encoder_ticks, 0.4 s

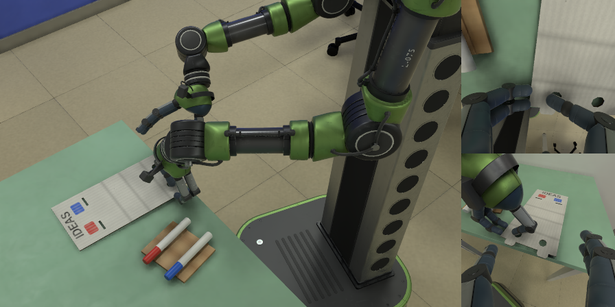R joints 6 -22 102 59 -81 12, 423 -94 65, 70 43 -57, 60 -79 15, 126, tips 0 -75 146, 12 74 147, -12 74 147. L joints -23 -1 88 34 -64 122, 439 3 5, -2 -1 -100, 30 -95 0, 19, tips 0 20 128, 12 -16 130, -12 -17 130. Torso joints 716. Base. Camera 645 835 1047, -25 -63 -73, -93 37 0
2115,1801,3214,2716,1123,2185,126,0,-75,146,12,74,147,-12,74,147,1781,2039,3051,2432,1321,3441,19,0,20,128,12,-16,130,-12,-17,130,716,0,0,2048

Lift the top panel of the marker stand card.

2103,1825,3141,2762,1171,2111,126,0,-75,146,12,74,147,-12,74,147,1819,2081,3067,2472,1193,3488,4,0,16,127,12,-13,129,-12,-13,129,716,0,0,2048
